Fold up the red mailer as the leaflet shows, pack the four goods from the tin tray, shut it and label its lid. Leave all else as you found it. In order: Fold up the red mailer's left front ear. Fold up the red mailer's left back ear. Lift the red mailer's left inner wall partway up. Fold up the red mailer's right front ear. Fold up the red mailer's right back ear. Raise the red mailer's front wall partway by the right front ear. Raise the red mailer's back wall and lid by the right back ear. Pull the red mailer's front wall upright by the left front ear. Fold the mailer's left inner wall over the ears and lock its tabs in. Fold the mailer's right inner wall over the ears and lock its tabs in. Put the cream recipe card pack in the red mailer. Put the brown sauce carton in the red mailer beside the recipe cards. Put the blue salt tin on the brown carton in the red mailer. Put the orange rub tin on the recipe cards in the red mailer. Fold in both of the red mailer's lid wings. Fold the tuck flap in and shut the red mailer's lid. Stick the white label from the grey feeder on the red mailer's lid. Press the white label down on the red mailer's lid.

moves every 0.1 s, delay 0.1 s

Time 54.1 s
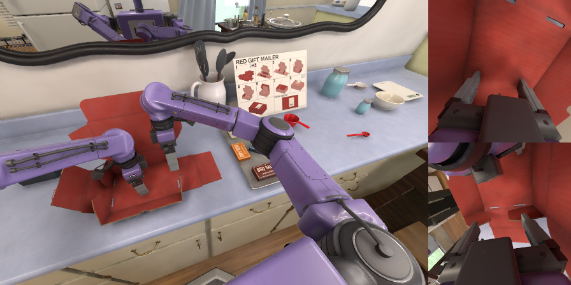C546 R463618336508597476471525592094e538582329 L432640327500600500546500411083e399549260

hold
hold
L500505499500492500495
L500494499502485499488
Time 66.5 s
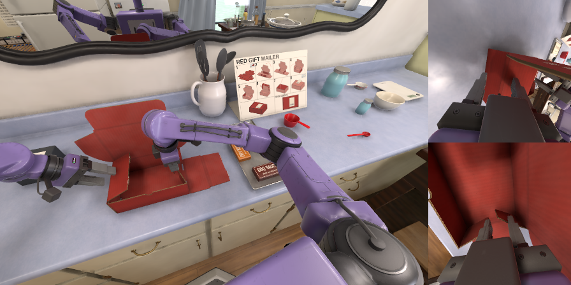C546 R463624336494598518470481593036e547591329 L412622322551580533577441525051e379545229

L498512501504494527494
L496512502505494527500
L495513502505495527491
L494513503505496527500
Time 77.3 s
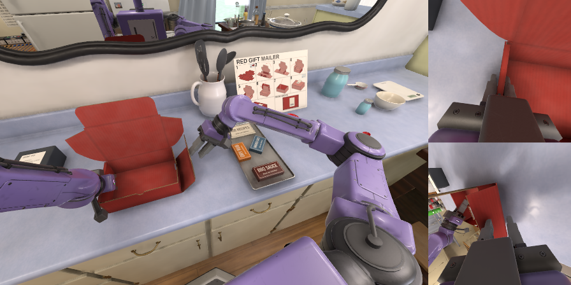C546 R481616341436575482572567520032e592587318 L405636323476583551595509530016e428521250

R460509497496500513500
R462515497497500512516
R465517496498501509500
R469515495
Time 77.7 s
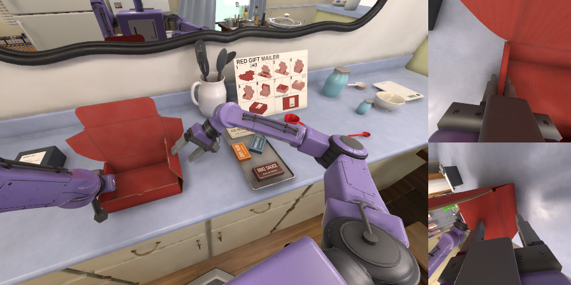C546 R469618340426564479562577517070e587591320 L406636323476583551595509530016e428521250

R475510495500500500500e481508507
R481506496502501496494
R486504497505503491500
R490506498510506486489
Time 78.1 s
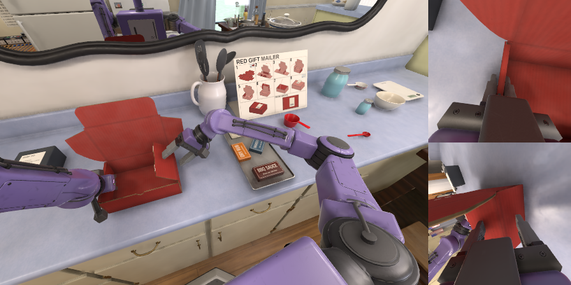C546 R461621338426564479561577517064e581594322 L405636323476583551595509530016e428521250

R494508499513508483500
R497509500516509481496e481480510
R499508501517509481500e481482509
R498508501518508481495
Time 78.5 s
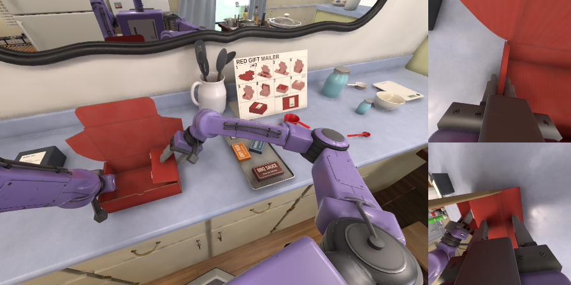C546 R459623338437577494575563521054e576589325 L405636323476583551595509530016e428521250

R499508502518508481500
R498509502518507482495
R499510503519506482500
R499512504519505482490e467486506
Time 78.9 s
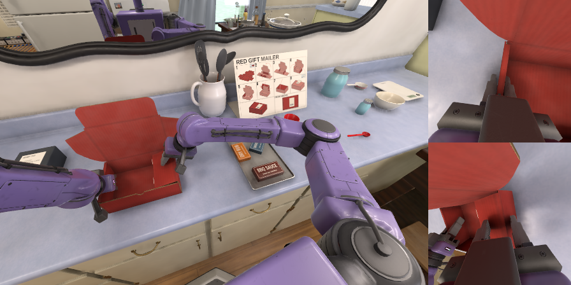C546 R459625338454588515588542525046e569583328 L405636323476583551595509530016e427521250

R500512505519504482500
R500513505519504483494
R501513506519503485500
R501515507519502487497
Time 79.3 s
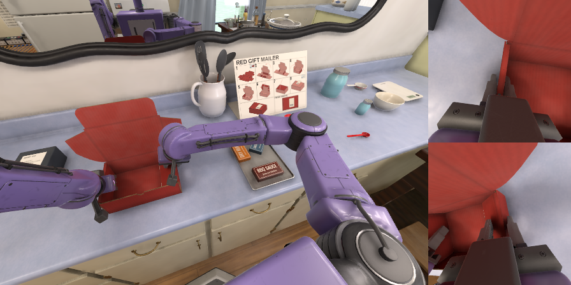C546 R460628339473589535595518527033e559579330 L405637323476583551595509530016e427521250

R502518508518502489500
R501520509516501492500
R501519508511501495500e489507500
R501517507506500497469
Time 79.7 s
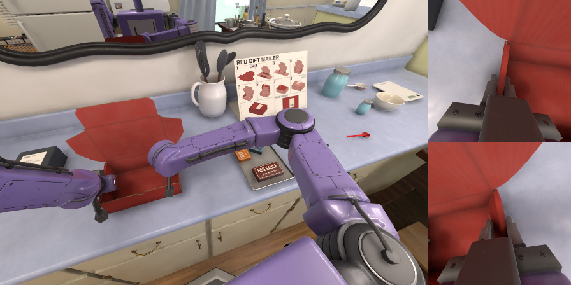C546 R460632340483584552596502527031e551576330 L405637323476583551595509530016e428521250

R503512506503500497500
R505511505502501494500
R508510506502502490500
R511509507503502487500
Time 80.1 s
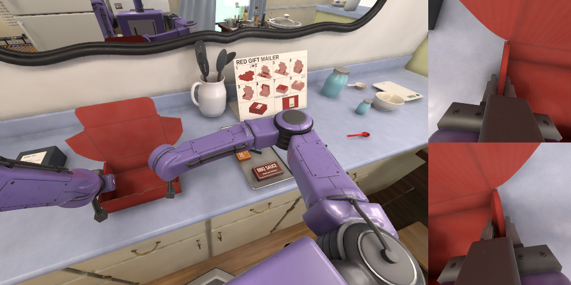C546 R460633342483582555596501529026e551577331 L405636323476583551595509530016e428521251

R512509507503502486500
R513508507503502486500
R512508508503503487500
R510509508
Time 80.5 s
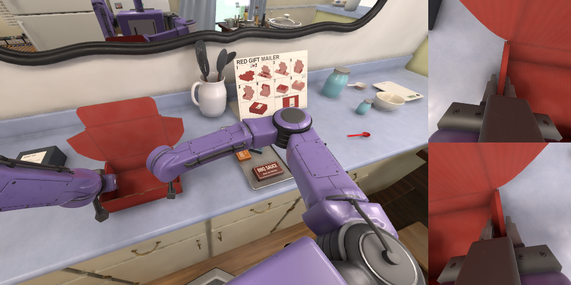C546 R462633341487581557595494529029e549576330 L406636323476583551595509530016e429521251

R508512507
R508516507e490504499
R508520507e491507499 Le496503501
R508523507
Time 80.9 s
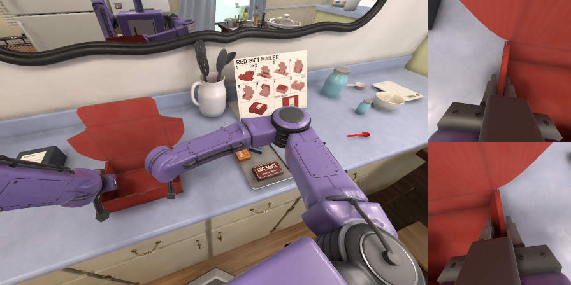C546 R462632342489581558595492529029e548575330 L406636324476583551595509530016e429521251

R508525507
R508527507
hold
R499500504499500500500 L499502504499500500500
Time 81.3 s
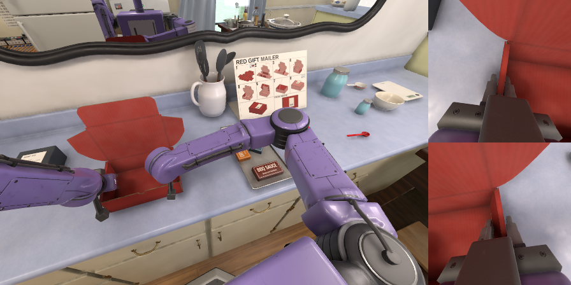C546 R462634342490581558595491529028e548576331 L406636324476583551595509530016e429521252

R495493503500499502493
hold
hold
hold
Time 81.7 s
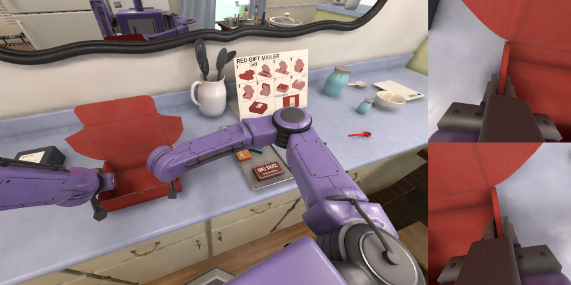C547 R462634342488581557595493530020e549575329 L406636323478583551595507530015e428521249

R500498497501503498480
R501501498500504497500e490499499
R503500499501504495500
R504499500501503492500
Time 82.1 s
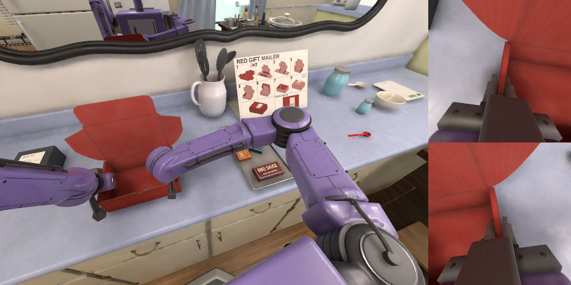C546 R462633342489581558596492528015e549575329 L405636323479584551595506529015e427521249

R504498500502502491500
hold
R502503500501502494510
R501508501
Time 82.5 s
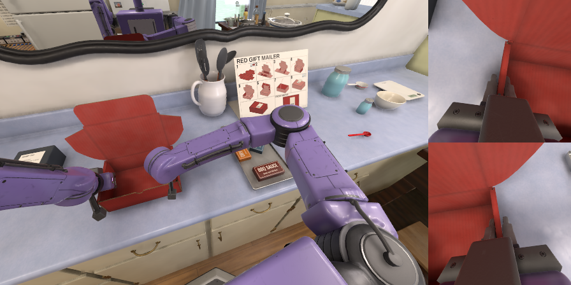C546 R463633341492580559595488528018e548574329 L406635324480584551596506529015e427521249

R501511501
R501512501e495507500
R500511501500501499491
R500511501
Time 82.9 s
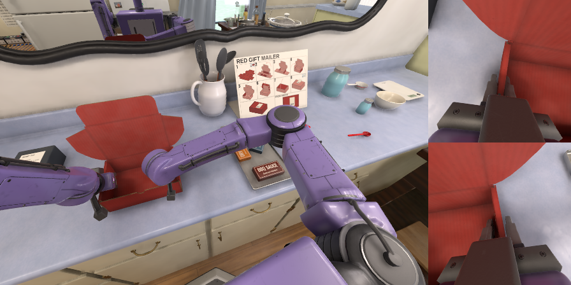C546 R463635342496580559595485527027e545574329 L406636324479584551595506530015e428521250

hold
R499510500
hold
hold
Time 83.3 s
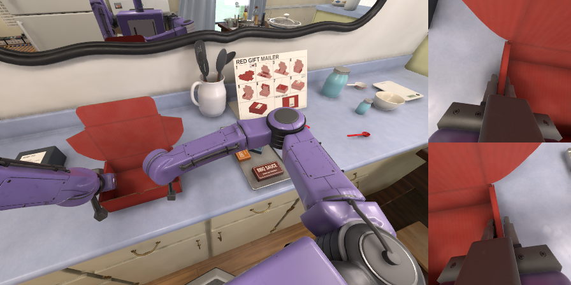C546 R463636342496581558595485527021e545575330 L406636324479584551595506530015e427521250

R498500500501501502510
R497493499501501504504
R496491500
R498491501
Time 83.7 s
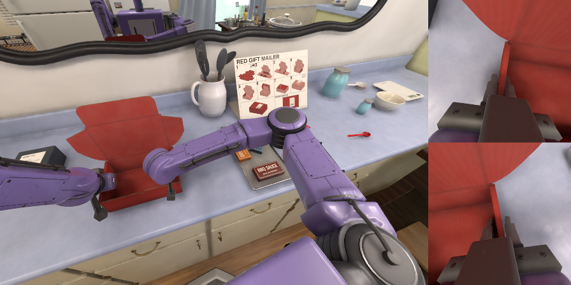C546 R463635341495582557596487526026e546575329 L406636323479584550595506529015e428521250

R499494500501500501500
hold
hold
R500500500
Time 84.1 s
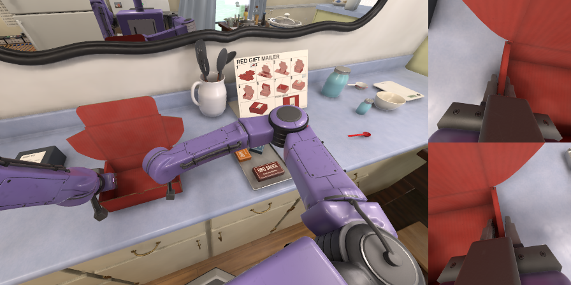C546 R463633341494581558596489526025e547574329 L406636323479584550595506529015e428521249

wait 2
R502505502500500498484
R504509504500500496494e498506500
R503512503
R503515504
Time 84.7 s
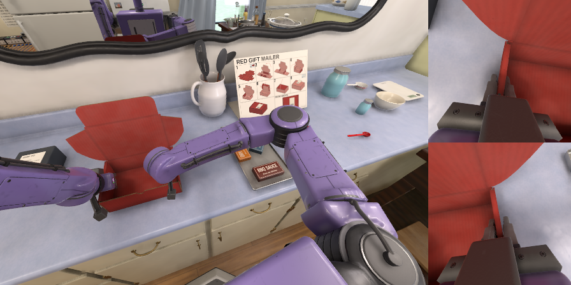C546 R463634342494581558595488527020e547574330 L406636324479584550595506530015e428521250

R502512503
R502512502
R501512502
R501513502
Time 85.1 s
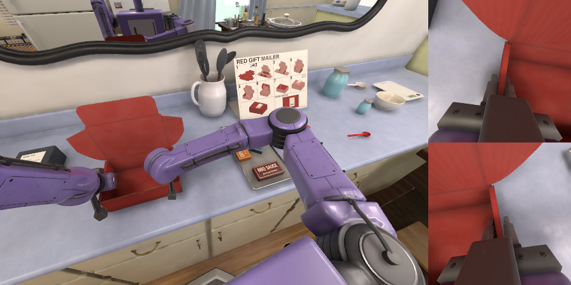C546 R464636342495581558595486527021e547575330 L406636324479584550595506529015e429521250

hold
hold
hold
R501511503503501499512 L500502501500500503517
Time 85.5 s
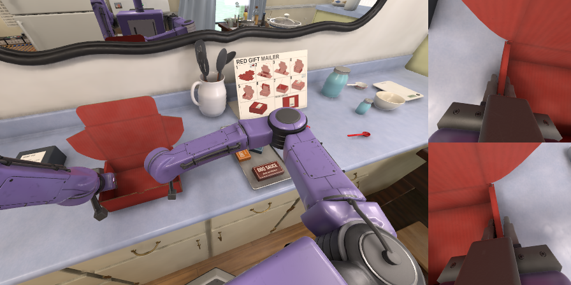C546 R464636342495582557595487527020e546576330 L406636324479584550595506530015e428521250

hold
R501510503
hold
Le503501503
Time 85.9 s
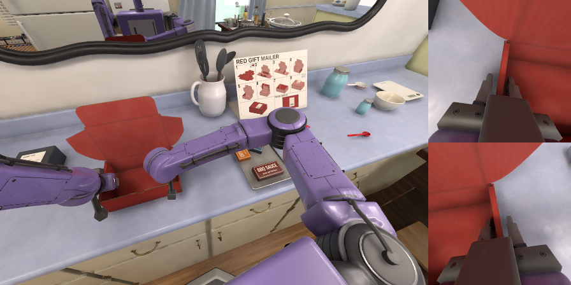C546 R464636342496583556595486527032e546576330 L406636324477583550595508529032e429521250

Le508501504
Le512501505
hold
R501510503503500500500 Le512502504
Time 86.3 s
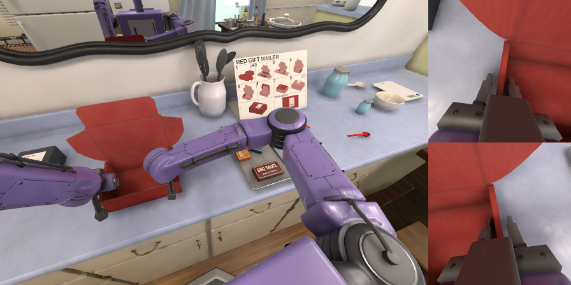C546 R464636342496582556595486527032e546576330 L406636323477583550595509529032e432521251

hold
Le513502504
hold
Le511502504
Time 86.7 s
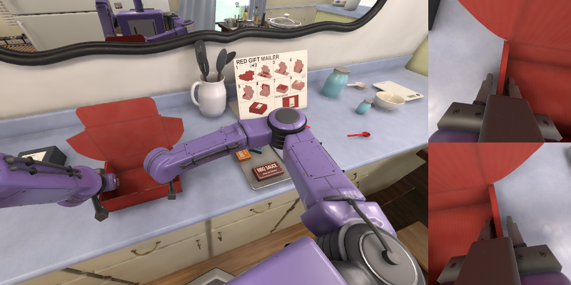C546 R464637342496583556595486527032e546576330 L406636324477583550595509529032e436521252

hold
hold
Le510503503
hold
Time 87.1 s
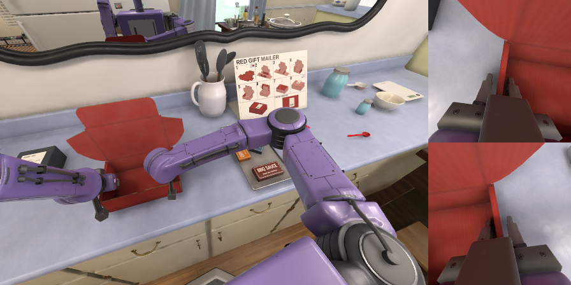C546 R464637342496583556595486527032e546576330 L406636324477583550595509529032e438522253

R499502502502501503500 L500497503500501500500
R497486498498501507500e511498501 L501486505500502499500
R496472495495501509500e515492501 L502475505499503498500e481485478
R497462493492501508500e515487500 L503467501496502495500e466481469
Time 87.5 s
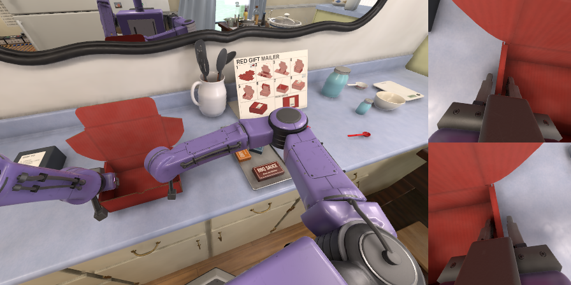C547 R464635341494584554596489527032e547576329 L407635323478584550596509528032e440521251

R499461490490500505500e512484499 L504466495493501494500e456484464
R500464489488500503500e509485499 L504466491491500493500e452488464
R500465490486500501500e506484499 L503466491487500492500e454493467
R502463491482501498500e502481498 L503463491483500492500e458497472
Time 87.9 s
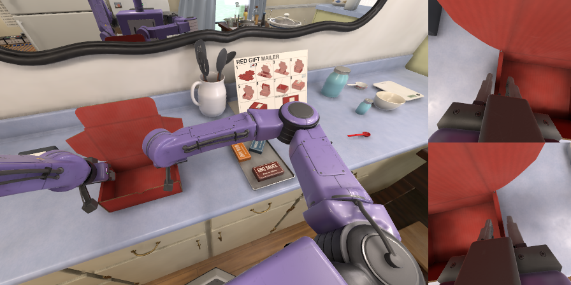C546 R463623338489588545596498527032e551571330 L408624323484588544596504527032e428516242

R509465493481497495506e506483498 L502462491482503494500e463501478
R523474499485490494500e520492499 L500466492485511497500e467503481
R536486506491483494510e536504499 L497472494490518499500
R545494513495478495500e546512498 L496477496493522501500
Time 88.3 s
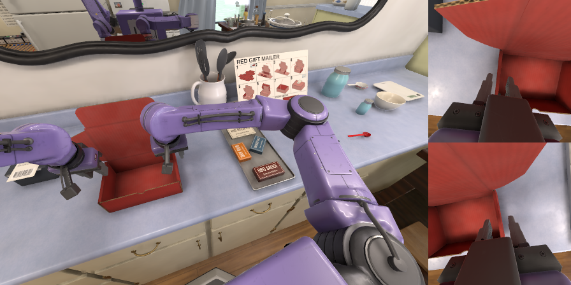C546 R467613336491596528595499532044e554566329 L408613320490595529598503521032e417515233

R548498519497476495506e548513495 L495479497495524501500
R546500524497476495500e547514493 L495480498496524502500
R543501528498476495507e541514492 L494481497496525502500
R539501532498476495500e535514492 L493480497497525502500
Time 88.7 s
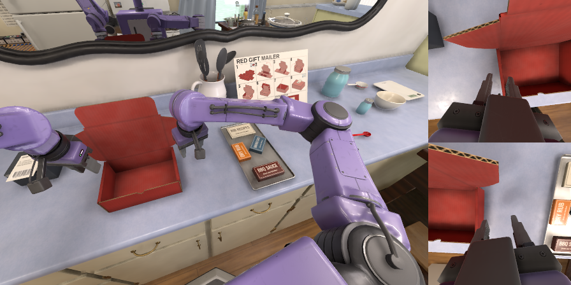C547 R481612342489597522583496555057e568569327 L406605319496597526600505495032e407517228

R537502535498476495506e527515493 L493480497497525502500
R536502538498476495500 L494480498497524502500
R535502539498476495506 L494480499496524502500
R535501539498476495500 L493481500496524502500
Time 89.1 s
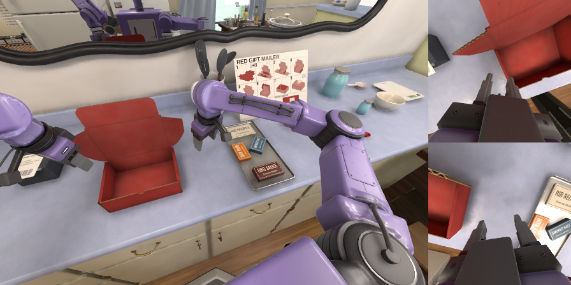C546 R491613351489598518568494573063e578575325 L405600318500597523596507472032e401520226

R534502539498476495506 L492481501496524502500
R534501538498475495500e508508497 L491481503496524502500
R534502538498475495506e506509498 L491482506496524502500
R534501538498475496500e503508499 L490484508497525502500
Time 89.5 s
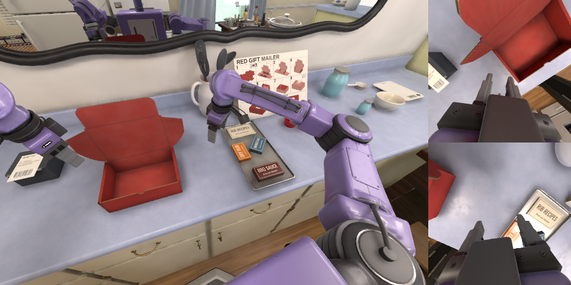C546 R503613365490599512544494590081e582577323 L402593318504598518583507445032e398523226

R534502539498476496506e499505501 L490485511497525502500
R534501539498476496500e496505502 L489487513497525502500
R534501538498476495503 L489489514496524502500
R534501538498476495500 L489491515496524502500
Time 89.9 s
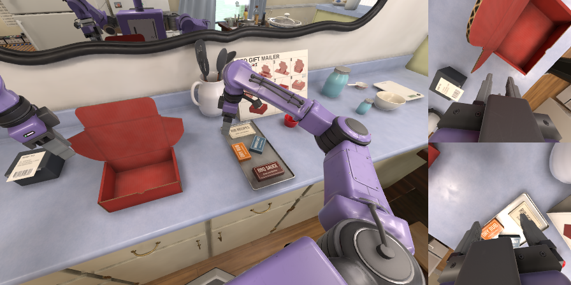C546 R514613377492599507518495598090e583579323 L399588322506599513565506424032e396526230

R534504538498476495500 L489492516496524502500
R534508536498476495500 L489493517497524502500
R533516530498476495500 L488493519497523502500
R532526522499476495500e496514501 L486492523497521501500
